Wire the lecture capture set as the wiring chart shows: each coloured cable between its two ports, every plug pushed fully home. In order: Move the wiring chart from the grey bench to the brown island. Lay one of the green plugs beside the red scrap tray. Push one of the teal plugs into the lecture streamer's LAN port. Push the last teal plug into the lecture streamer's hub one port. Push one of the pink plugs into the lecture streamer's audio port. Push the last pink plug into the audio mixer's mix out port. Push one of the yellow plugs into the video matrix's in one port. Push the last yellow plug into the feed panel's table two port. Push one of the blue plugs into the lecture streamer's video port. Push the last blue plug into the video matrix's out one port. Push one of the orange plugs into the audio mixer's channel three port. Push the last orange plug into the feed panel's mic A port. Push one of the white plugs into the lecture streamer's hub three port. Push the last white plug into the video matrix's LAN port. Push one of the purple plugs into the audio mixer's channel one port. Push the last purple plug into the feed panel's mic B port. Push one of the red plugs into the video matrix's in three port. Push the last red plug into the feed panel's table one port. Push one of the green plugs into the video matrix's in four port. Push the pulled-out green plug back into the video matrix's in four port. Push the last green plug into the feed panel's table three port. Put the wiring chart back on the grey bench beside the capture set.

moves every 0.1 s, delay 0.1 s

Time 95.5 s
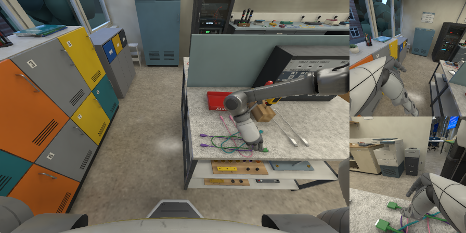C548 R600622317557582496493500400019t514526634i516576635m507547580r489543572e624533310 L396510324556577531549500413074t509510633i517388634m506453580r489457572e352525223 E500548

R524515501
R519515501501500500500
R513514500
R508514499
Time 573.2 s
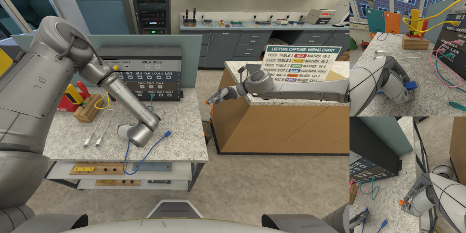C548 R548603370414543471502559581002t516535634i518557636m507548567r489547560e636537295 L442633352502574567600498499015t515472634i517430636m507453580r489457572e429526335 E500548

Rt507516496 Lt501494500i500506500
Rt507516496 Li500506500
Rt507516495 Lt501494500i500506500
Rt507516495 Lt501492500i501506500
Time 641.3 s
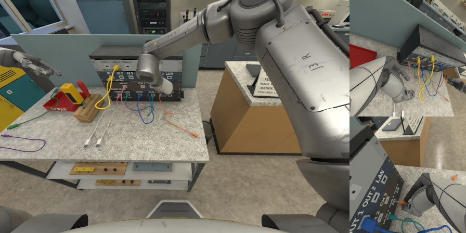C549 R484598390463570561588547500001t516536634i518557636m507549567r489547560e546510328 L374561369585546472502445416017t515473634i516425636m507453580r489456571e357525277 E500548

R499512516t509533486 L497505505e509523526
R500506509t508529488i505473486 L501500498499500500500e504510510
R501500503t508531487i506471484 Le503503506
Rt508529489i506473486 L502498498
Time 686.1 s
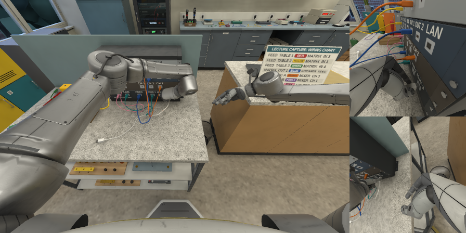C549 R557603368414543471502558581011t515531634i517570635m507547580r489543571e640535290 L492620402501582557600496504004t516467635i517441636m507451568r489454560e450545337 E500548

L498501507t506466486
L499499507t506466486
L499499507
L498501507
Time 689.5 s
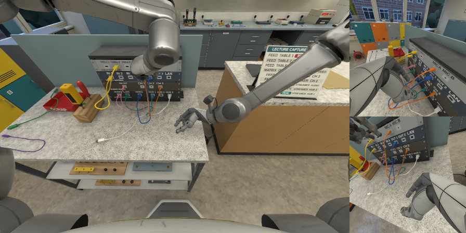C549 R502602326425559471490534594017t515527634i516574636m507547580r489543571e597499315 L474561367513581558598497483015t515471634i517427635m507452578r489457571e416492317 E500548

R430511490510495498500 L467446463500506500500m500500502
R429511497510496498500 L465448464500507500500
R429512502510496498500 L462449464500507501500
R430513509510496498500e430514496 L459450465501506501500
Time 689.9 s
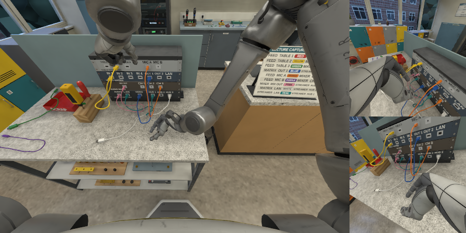C549 R470608323431567474483520597017t515527634i516574635m507547580r489543571e546497322 L459537351520580557596497472015t515471634i517427635m507453580r489457571e391482292 E500548

R431513515510496499500e446523499 L458452465501506501500
R435514520509497499500e465534507 L456455466500507500500
R440516523509497500500e470537507 L453457468500507500500
R450516522508498500500e470532502 L450461469501506501500
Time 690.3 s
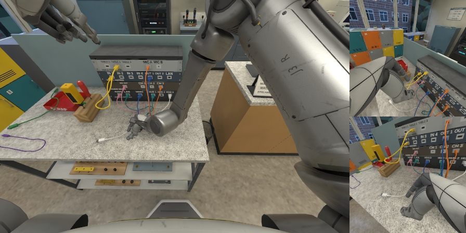C548 R446614329434572478478509597017t515527634i516574635m507547580r489543571e531505323 L443520339524579556593497464015t515471634i517427635m507453580r489457571e376486275 E500548

R459516517506499500500e476531502 L446464470501506501500
R470514511504500501500e488531506 L442468471501506500500
R479513506502500501500e492527505 L440474473501507500500
R489507503 L438482477501507500500
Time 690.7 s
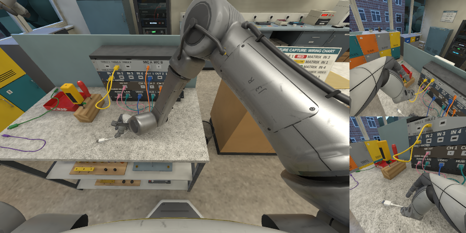C548 R429621336436575483475501597017t515527634i516574635m507547580r489543571e522517324 L420505328529579554589497455015t515471634i517427635m507453580r489457571e360500253 E500548

L435489480501506501500
L433498485501506501500
R501499500 L433506489501506500500
L433516493501506500500e495543465
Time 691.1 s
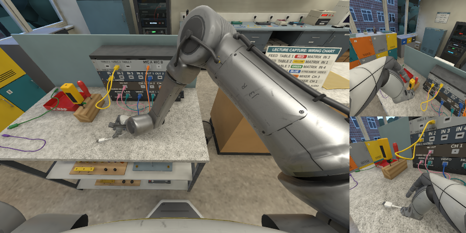C548 R426623337436575483475500597017t515527634i516574635m507547580r489543571e520520324 L393500320535578552584498446015t515471634i517427635m507453580r489457571e352519236 E500548

L435523497501506500500e498539470
L439531503502506501500e500536475
L442537506502506501500
L446542510502506500500
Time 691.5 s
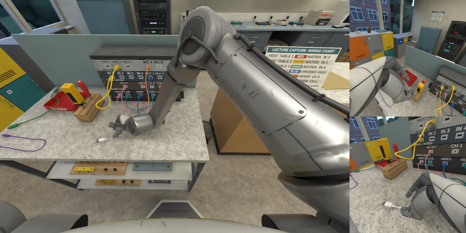C548 R426624337435574483475500597017t515527634i516574635m507547580r489543571e521521325 L362512320541577548578498437015t515471634i517427635m507453580r489457571e351538221 E500548

L449545512501506500500e502521488
L455546514501505500500e502520494
L462545515501504500500e501517498
L470541514501503501500e500513502
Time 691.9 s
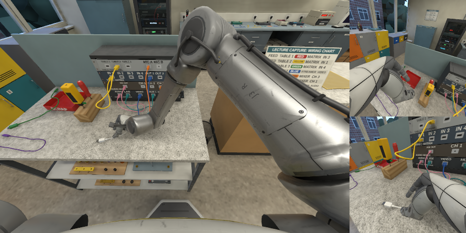C548 R426623337435574483475500597017t515527634i516574636m507547580r489543571e521521325 L344528325545577545572498431015t515471634i517427635m507453580r489457571e351544218 E500548

L478534512501502501500
L488520507
hold
hold
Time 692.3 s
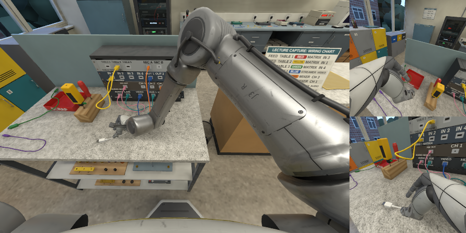C548 R426624337435574483475500597017t515527634i516574636m507547580r489543571e521521325 L333543330547577544570499428015t515471634i517427635m507453580r489457571e352548218 E500548

hold
hold
hold
R502499499 L503499500
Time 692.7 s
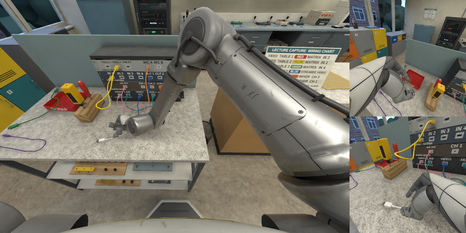C548 R426624337435574483475500597017t515527634i516574635m507547580r489543571e521521325 L333543330546577545570499429015t515471634i517427635m507453580r489457571e352548218 E500548

R503499500 L504498500
hold
hold
hold
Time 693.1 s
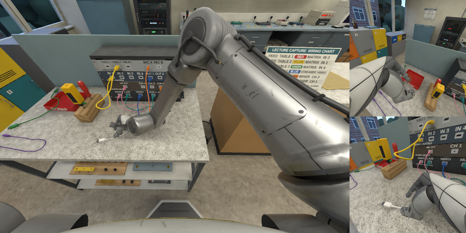C548 R427624338435574483475500597017t515527634i516574635m507547580r489543571e521521325 L334543330546577545570499429015t515471634i517427635m507453580r489457571e351548218 E500548

R489502496499500503500
R477505492499501505500
R472508490499501506500e492533503
R473509491499501506500e501543508
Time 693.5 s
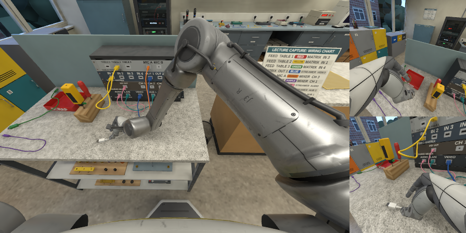C548 R419626335431571483475500597017t515527634i516574636m507547580r489543571e518528325 L334543330546577545570499429015t515471634i517427635m507453580r489457571e352548218 E500548

R478510493498501506500e504545508
R483511494499501505500e504541506
R488512495e502537504
R492512496500500502500e502533502
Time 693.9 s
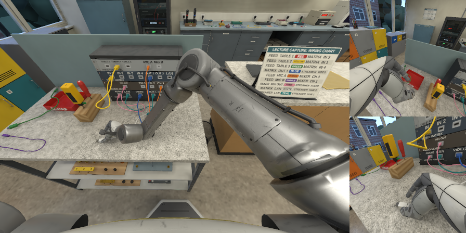C548 R410630333427566482476500597017t515527634i516574635m507547580r489543571e520544328 L334542330546577545570499429015t515471634i517427635m507453580r489457571e352548218 E500548

R496511498e503526501
R498509499e504522501
R500505499
hold
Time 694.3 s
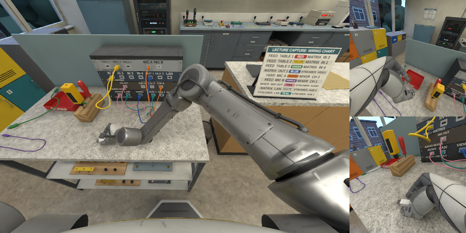C548 R408633333426565482476500597016t515528634i516574636m507547580r489543571e522551329 L334541330546577545570499429015t515471634i517427635m507453580r489457571e351548219 E500548

Rt500502501i500496500
Rt501503501i500495500e502508500
Rt501504500i500495500
R501503500t501505500i500494500
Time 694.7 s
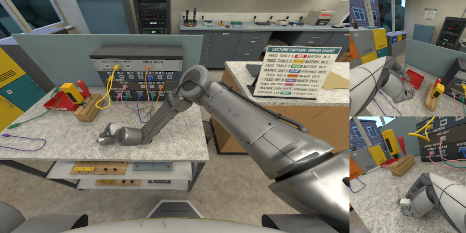C548 R408633333427565481476501597013t515529635i517570636m507547580r489543571e522552329 L334542330546577545570499429015t515471634i517427635m507453580r489457571e351548219 E500548

Rt501506500i500495500
Ri500494500
Rt501507500i500494500
Rt502509499i501494500
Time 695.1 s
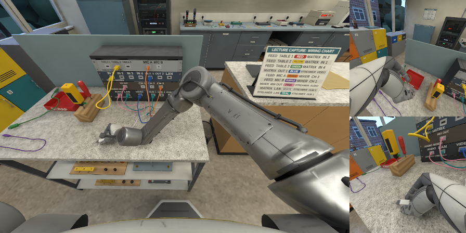C548 R408633333426565481476501597009t515530635i517563636m507547580r489543571e523553329 L334542330546577545570499429015t515471634i517427635m507453580r489457571e351548219 E500548

Rt502510499i501494500
Rt502508499
Rt501512497i501492497m500500499r500500499
Rt502518494i502486494m500500497r500500497
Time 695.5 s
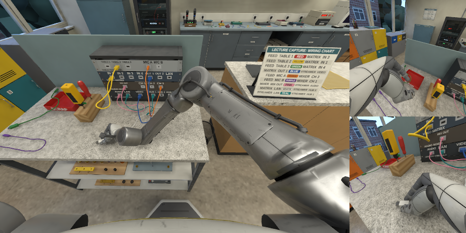C548 R408633333426565481476501597006t515531636i517560636m507547580r489543571e523553329 L334542331546577545570499429015t515471634i517427635m507453580r489457571e351548219 E500548

Rt503523492i503483492m500500496
Rt503523493r500500497
Rt503523493m500500497r500500497
Rt503523493m500500497r500500497e502509500
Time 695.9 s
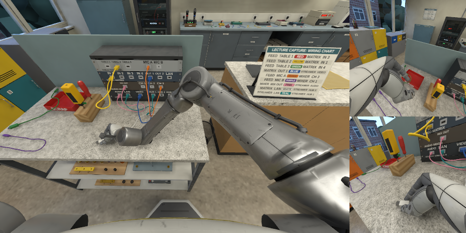C548 R408633333426565481476501597004t515532635i518558635m507547576r489543567e523553329 L334542330546577545570499429015t515471634i517427635m507453580r489457571e351548219 E500548

Rt503523493m500500497r500500497
Rt503523493m500500497r500501497
Rt503523493m500500497r500501497
Rt503523493m500500497r500501497
Rt503523493m500500497
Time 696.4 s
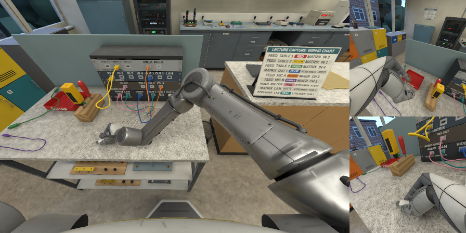C548 R408633333426565481476501597005t515532635i518558635m507547570r489545562e524554330 L334542331546577545570499429015t515471634i517427635m507453580r489457571e351548219 E500548

Rt503523493m500500497r500501498
Rt503523493m500501498
Rt503523493m500501498r500502499
Rt503523493
R508499497t504531489i505476489
R520493490t505537485i506471485e502478502
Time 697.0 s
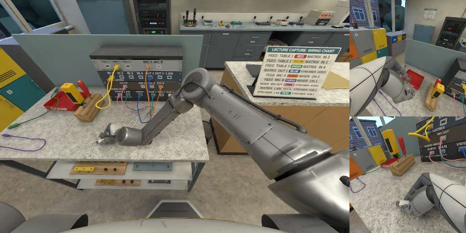C548 R409633333427565481476501597004t516533635i517559635m507549568r489547560e525554330 L334542330546577545570499429015t515471634i517427635m507453580r489457571e351548219 E500548

R535484484t504536485i506469484e504457503
R549476479t504536485e514453505
R558475479t504535485i506468483e531464509
R563478483t504535485i506468483
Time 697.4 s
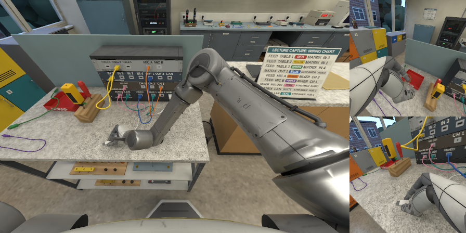C548 R424627326426565482477500597004t516534635i518559636m507549568r489547560e528542331 L334543330546577545570499429015t515471634i517427635m507453580r489457571e352548218 E500548

R566482490t504535485e541470507
R569486495499501499500t504535485e541469504
R566489498494506498500t504535485e542474502
R561492500486515497500t504535485
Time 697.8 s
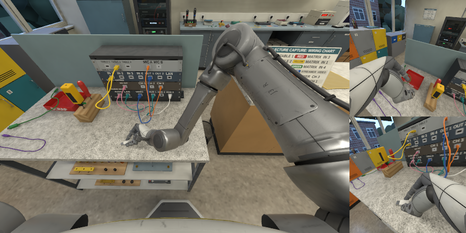C548 R454620322426566484480503598004t516534635i518559636m507549568r489547560e549527334 L334542330546577545570499429015t515471634i517427635m507453580r489457571e351548218 E500548

R557492502480522497500t504535485
R555491504477526498500t504535485
R552489506477526500500t504535485
R551487509477526502500t504535485
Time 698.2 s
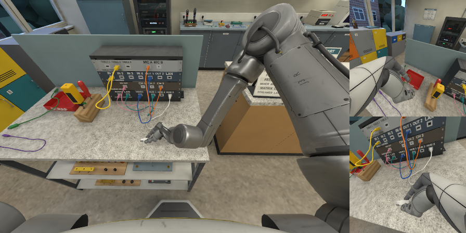C548 R474617324423563489510529595004t516534635i518559636m507549568r489547560e563521333 L334542330546577545570499429015t515471634i517427635m507453580r489457571e351548218 E500548

R549485513477526505500t504535485
R546482517478526507500t504535485e562487481
R542479521479526509500t504535485e563490477
R538477525479526511500t504535485e556488473
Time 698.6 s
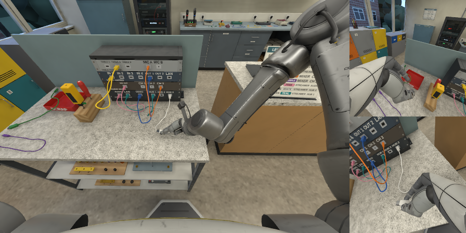C548 R493610330416554500537558572004t516534635i518559636m507549568r489547560e586515327 L334542330546577545570499429015t515471634i517427635m507453580r489457571e351548218 E500548

R529475530481526513500t504535485e544487474 L505495504500501499500
R519473534483526514500t504535485e531489479 L513489514500502498500
R510472538484526516500t504535485 L522492527497508494500
R504473540486526518500t504535485 L530504538494517487500
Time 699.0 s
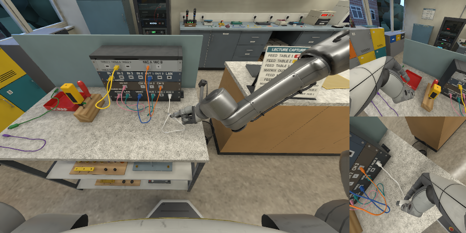C548 R503599345410539520544582537003t516534635i518559636m507549568r489547560e606511317 L337540334549576543568497427015t515471634i517427635m507453580r489457571e350546221 E500548

R499476541488526519500t504535485 L533516544491523482500e497451544
R496479542490525520500t504535485 L533521545488524480500e503436555
R497484534494521518500t504535485 L526520536489518484500
R499492520497513511500t504535485 L515511521494509491500
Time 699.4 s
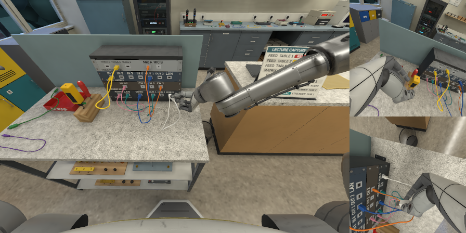C549 R502588364415519550525597507003t516534635i518559636m507549568r489547560e612516315 L353547352577563508535469412015t515471634i517427635m507453580r489457571e351521243 E500548

R500497507500506506500t504535485 L508505508498504496500
R499497502501503504500t504532488i506471486 L505501503499502498500e502495514
R499498503500503503500t503524492i504478491r500500499 L505501504498502498500e501499515
R499500506499504503500t502517495i503484494 L507505506497503498500e500503517
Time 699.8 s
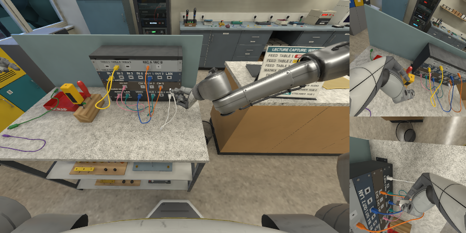C548 R502587368418514555520598505004t516534635i517560636m507548568r489547560e613520316 L355548355580560503530465411015t515471634i517427635m507453580r489457571e352518249 E500548

R499500507500504503500t502517495i503483493 L508505507498504498500e500504517
R500500506500503503500t502517495 L507504506498503498500e500505515
R499499505500503504500t502518495r500500501 L506502505498503498500e500506517
R499498504500504504500t502518495 L506503504497503498500e501505518
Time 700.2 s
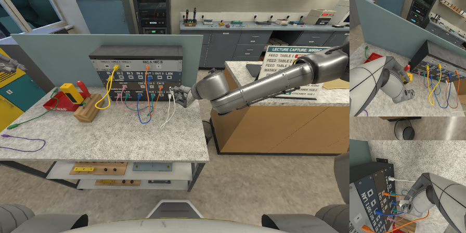C549 R501587371420511559516599503004t516533635i517560636m507548568r489547559e613523316 L357550358582557497524461411015t515471634i517427635m507453580r489457571e352519254 E500548

R499499504500504503500t502518495 L506503505497503497500e501507518
R499499505499503503500t502518495 L506502505498503497500
R499499506499503503500t502518495 L506504505498503498500
R500499506500504503500t502519495 L507503505498504498500
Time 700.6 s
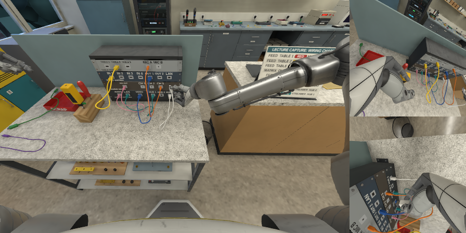C549 R500587374423507564511599501005t516533635i517560636m507548568r489547560e612527318 L360552360584554490518456412015t515471634i517427635m507453580r489457571e352522261 E500548

R499500508500504504500t502519495 L508504508497504498500e503509523
R494503523500507507500t502518495 L516510519492509495500e509520549
R489506538500509509500t502518494 L524518530487514493500e520531574
R490508542500507506500t502520494i503481493 L527521533489512494500e522530569
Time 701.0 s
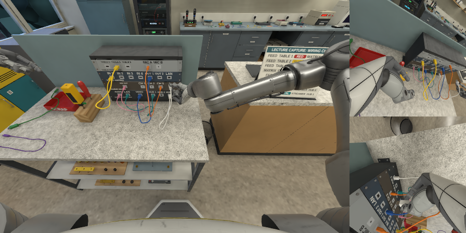C548 R498588384429501571502600500004t516533635i517560636m507548568r489547560e609535322 L365556368585546475504446416015t515471634i517427635m507453580r489457571e356529280 E500548

R495508536t502523492i504478491 L524517526493507497500
R500504524t503526491i505475489 L515507510
R502501515t503529489i505472486 L507499499
R502499507t503527490i505474487
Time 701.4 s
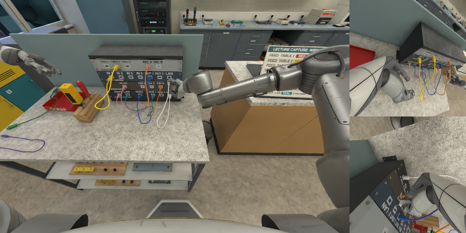C549 R497591394431500573500600500004t516534635i517560636m507548567r489547560e605537323 L371561373584542466498441420015t515471634i517427635m507453580r489457571e361534288 E500548

R501500503t501519494i503482492r500500499
Rt501518495i502483494
Rt502518495
Rt501518495i503482493
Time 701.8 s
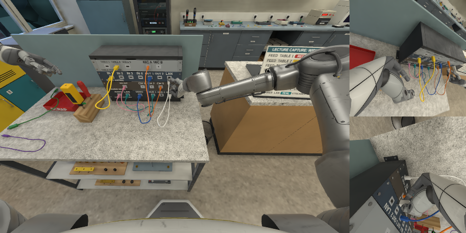C549 R496591397431500573500600500004t516534635i517560636m507548567r489547559e604538324 L371561373584542467498441419015t515471634i517427635m507453580r489457571e361534289 E500548

Rt501517495r500500501
Rt501518495
Rt501518494i503483493
Rt501518494
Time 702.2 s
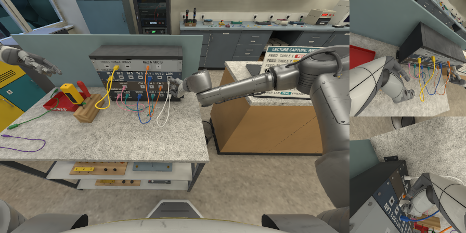C549 R497591397431500573500600501004t516533635i517560636m507548567r489547560e604538324 L371561373584542467498441419015t515471634i517427635m507453580r489457571e361534289 E500548

R501499499500500499500t501518494
R501497496500500491500t501518495
R501495493499500482500t501518495
R500493493499500476500t501520494i503481492
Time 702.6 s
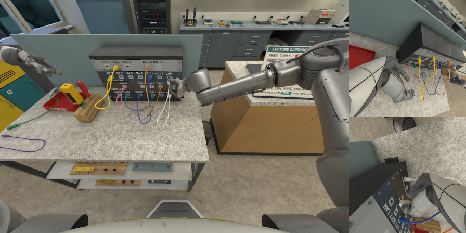C549 R496591395431508572512599500005t516533635i517560636m507548568r489547560e599528325 L371561373584542467498441419015t515471634i517427635m507453580r489457571e360534289 E500548

R500493494499500475500t502523493i504479491
R501493495500501475500t503527491i505476489
R501493496500501475500t503530489i506473487
R501493496499501474500t503532487i506470484
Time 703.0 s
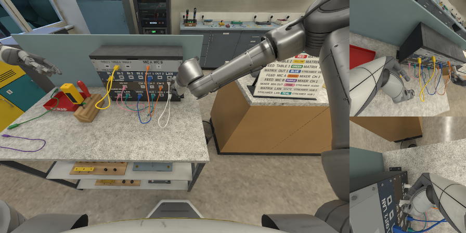C549 R497590394437528572541591500004t516534635i517559636m507548568r489547560e587511325 L371561373584542467498441419015t515471634i517427635m507453580r489457571e361534289 E500548

R500493497499501474500t504535485i507467482e443465492
R499494497499501475500t504535485
R498495498499501475500t504535486
R498495500500501475500t504535486
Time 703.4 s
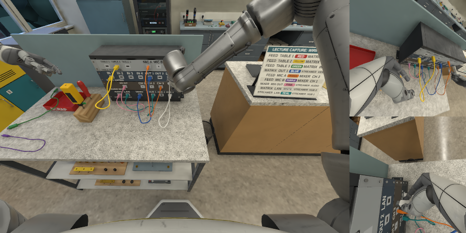C549 R497588393451549572570571499004t516534635i518559636m507548568r489547560e567496322 L372561373584542467498441419015t515471634i517427635m507453580r489457571e361534289 E500548

R498495500500501475500t504535486
R498496500500501475500t504535485
R497496501500501475500t504535485
R497497502500501475500t504535485
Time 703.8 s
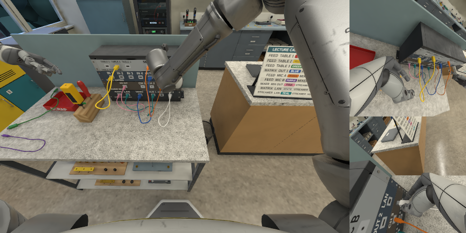C549 R497587394474565571592539498004t516534635i518559636m507548568r489547560e542492318 L372561374584542467498441419015t515471634i517427635m507453580r489457571e361533289 E500548

R496498504500501475500t504535485e457520500
R496499504500501475500t504535486e467529507
R496500504500500477500t504535486e477534511
R499500503500500485500t504535486e486525508
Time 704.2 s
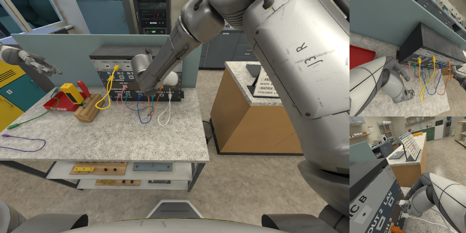C549 R496587396495571571600509497004t516534635i518559636m507548568r489547560e532498319 L372561374584542467498441419015t515471634i517427635m507453580r489457571e361534289 E500548

Rt504535485
R501499498t503532488i506470485
Rt502523492i504478490r500500499
Rt501517495i503483493
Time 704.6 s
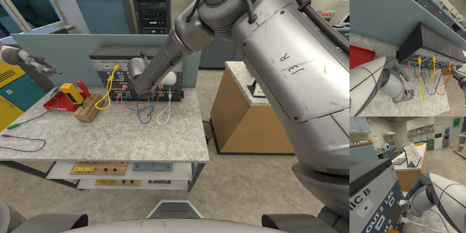C549 R496588396501571570600500498004t516534635i518559636m507548568r489547560e529503320 L372561373584542467498441419015t515471634i517427635m507453580r489457571e361533289 E500548

Rt501517495
Rt501518495
Rt501518495
Rt501518494r500500501
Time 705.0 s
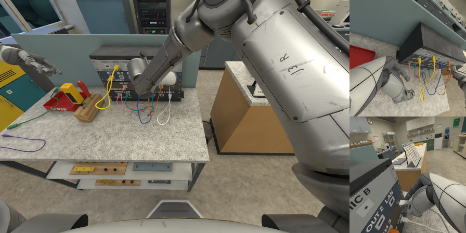C549 R496588396501571571600500498005t516533635i517559636m507548568r489547559e528503320 L372561373584542467498441419015t515471634i517427635m507453580r489457571e361533289 E500548

Rt501519494
Rt501519494
Rt501518495
Rt501518495
Rt501518495
Rt501519495
Rt501519495
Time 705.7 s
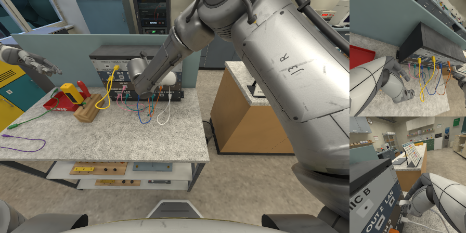C549 R496588397501571571600500498005t516533635i517559636m507548568r489547560e528503320 L372561373584542467498441419015t515471634i517427635m507453580r489457571e361533289 E500548

R501499500501501500500t501519494
R501499503502502500500t501519494e499512505
R501499505502503500500t501519494e500516508
R502499505502504500500t501518495e500517508
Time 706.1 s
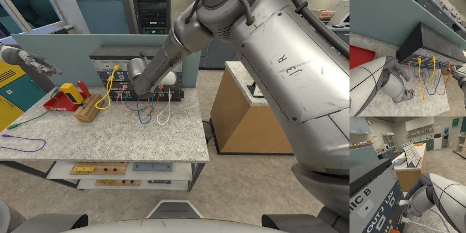C549 R496588397502570571600500496005t516533635i517559636m507548568r489547560e528504321 L372561374584542467498441419015t515471634i517427635m507453580r489457571e361533289 E500548

R501499504502504500500t501518495e498517507
R501500504502503500500t501518495e498517507
R501499505502502500500t501518494e499516507
R501500505t501519494e501514506
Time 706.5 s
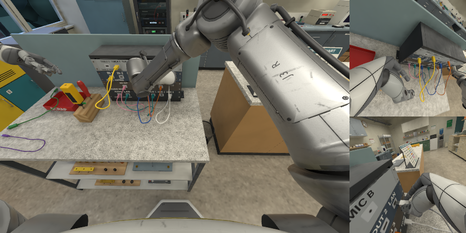C549 R496588400507568573600500491005t516533635i517559636m507548568r489547560e530511324 L372561373584542467498441419015t515471634i517427635m507453580r489457571e361533289 E500548

R502500504t501519494e501512505
R502499501t501518495
Rt501520494i503481492
Rt501523493i504478491
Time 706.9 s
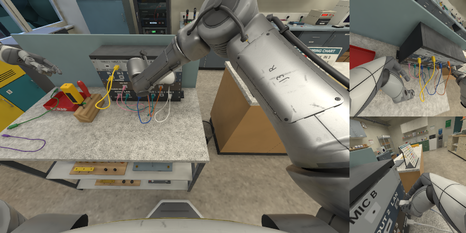C549 R496588402507568573600500490005t516533635i517559636m507548568r489547560e531512325 L372561373584542467498441419015t515471634i517427635m507453580r489457571e361533289 E500548

Rt502527491i505475488
Rt503531489i506472486
Rt503534487i506469484
R501499501t503536485i506468482
